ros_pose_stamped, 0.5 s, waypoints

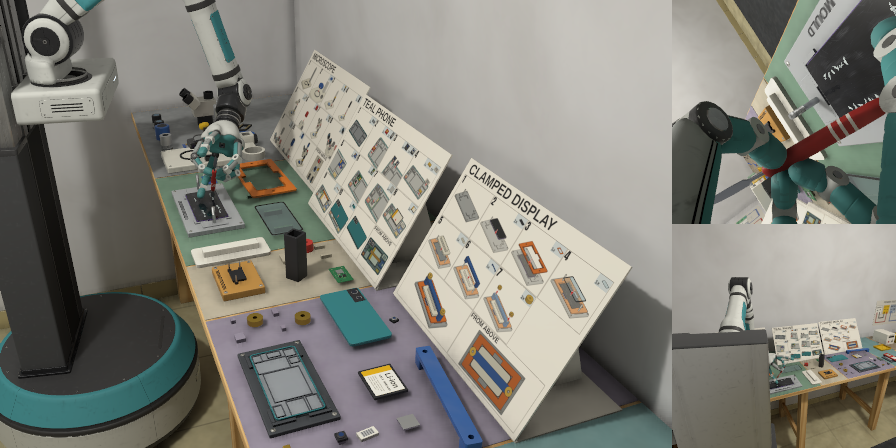R 417 -258 101, -25 -81 -53, 96 -15 -23, 7, tips 0 -11 131, 90 -29 145, 6 9 132, -6 9 131, -90 -29 145. Base. Camera 463 -1791 747, 14 88 -46, 99 -16 -1
pose: {position: {x: 0.4173, y: -0.2582, z: 0.1011}, orientation: {x: 0.628, y: 0.610, z: -0.426, w: 0.230}}
gripper: {position: 0.0067}
thumb: {thumb_x: 0.0000, thumb_y: -0.0115, thumb_z: 0.1307}
index: {index_x: 0.0895, index_y: -0.0294, index_z: 0.1450}
middle: {middle_x: 0.0065, middle_y: 0.0092, middle_z: 0.1315}
ring: {ring_x: -0.0064, ring_y: 0.0094, ring_z: 0.1315}
little: {little_x: -0.0896, little_y: -0.0295, little_z: 0.1450}
base: {forward: 0.0000, left: 0.0000, turn_left: 0.000}

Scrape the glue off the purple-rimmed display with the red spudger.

pose: {position: {x: 0.4067, y: -0.2154, z: 0.1103}, orientation: {x: 0.628, y: 0.609, z: -0.427, w: 0.229}}
gripper: {position: 0.0000}
thumb: {thumb_x: 0.0000, thumb_y: 0.0015, thumb_z: 0.1217}
index: {index_x: 0.0893, index_y: -0.0294, index_z: 0.1452}
middle: {middle_x: 0.0002, middle_y: -0.0064, middle_z: 0.1163}
ring: {ring_x: -0.0004, ring_y: -0.0046, ring_z: 0.1195}
little: {little_x: -0.0893, little_y: -0.0294, little_z: 0.1452}
base: {forward: 0.0001, left: -0.0001, turn_left: 0.000}
